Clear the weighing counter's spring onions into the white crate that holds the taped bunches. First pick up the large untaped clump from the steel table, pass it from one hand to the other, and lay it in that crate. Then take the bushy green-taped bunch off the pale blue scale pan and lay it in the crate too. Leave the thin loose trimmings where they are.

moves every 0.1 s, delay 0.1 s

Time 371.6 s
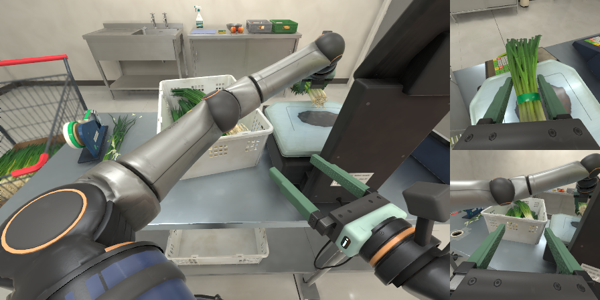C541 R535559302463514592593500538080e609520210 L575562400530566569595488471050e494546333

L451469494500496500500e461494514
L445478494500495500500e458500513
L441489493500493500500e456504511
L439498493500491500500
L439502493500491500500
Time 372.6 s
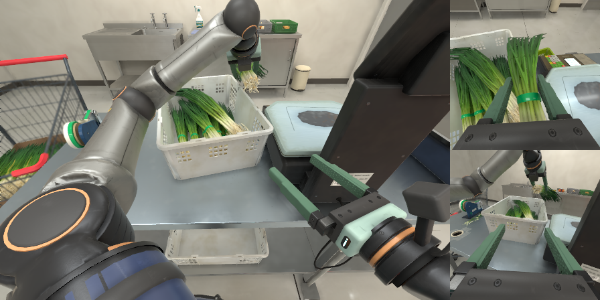C541 R535559302462514592593500538080e609520210 L513551392511566574599487496050e445550337

L440503492500491500500
L440503492500491500500
L444503492500491500500
L451503493500492500500
L465502495500494500500
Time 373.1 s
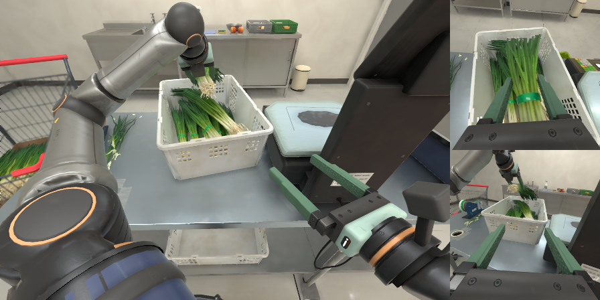C541 R535559302462514592593500538080e610520210 L482553388499566575598487512050e421550326

L475501497500496500500
L488500499
hold
hold
hold
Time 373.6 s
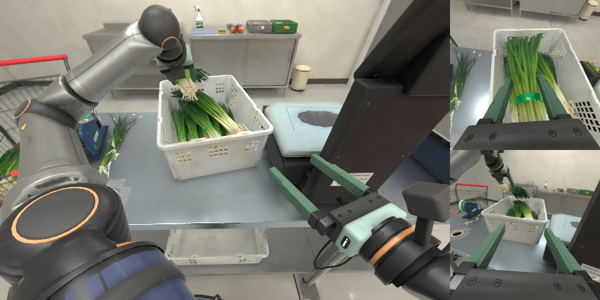C541 R535559302463514592593500538080e609520210 L472554387495566575598488517050e416549323

hold
L499508499500500501500
L499519499499500503500
L498531498498499504500
L498541498497499505500
